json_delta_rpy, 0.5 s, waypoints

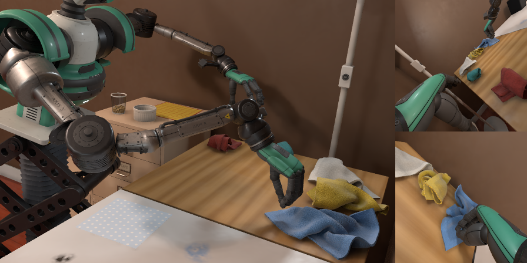R 699 -155 231, 3 -1 -100, 99 -12 3, 0, tips 15 45 124, 21 54 126, 4 51 125, -13 51 122, -28 53 109. L 522 372 295, 28 -20 -94, -77 54 -34, 96, tips 15 13 123, 21 -105 124, 4 -106 125, -13 -107 121, -27 -101 104. Base. Camera 694 -1023 670, -22 92 -33, 97 25 7

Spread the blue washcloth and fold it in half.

{"right": {"position": {"x": 5.1, "y": -1.3, "z": -8.2}, "rotation": {"roll": 0.0, "pitch": 0.5, "yaw": 0.0}, "grip": 0.10, "thumb": {"thumb_x": 0.1, "thumb_y": -11.4, "thumb_z": 1.1}, "index": {"index_x": 0.2, "index_y": 6.6, "index_z": -0.1}, "middle": {"middle_x": 0.0, "middle_y": 9.3, "middle_z": 0.3}, "ring": {"ring_x": 0.0, "ring_y": 9.5, "ring_z": 0.0}, "little": {"little_x": 0.0, "little_y": 9.1, "little_z": 0.0}}, "left": {"position": {"x": 0.0, "y": 0.0, "z": -0.1}, "thumb": {"thumb_x": -0.1, "thumb_y": -0.3, "thumb_z": 0.5}, "index": {"index_x": 0.0, "index_y": -0.7, "index_z": 0.0}, "middle": {"middle_x": 0.1, "middle_y": 0.7, "middle_z": 0.1}, "ring": {"ring_x": -0.1, "ring_y": -0.2, "ring_z": 0.0}, "little": {"little_x": -0.9, "little_y": -2.8, "little_z": -1.5}}, "base": {"forward": 0.1, "left": 0.0, "turn_left": 0.0}}
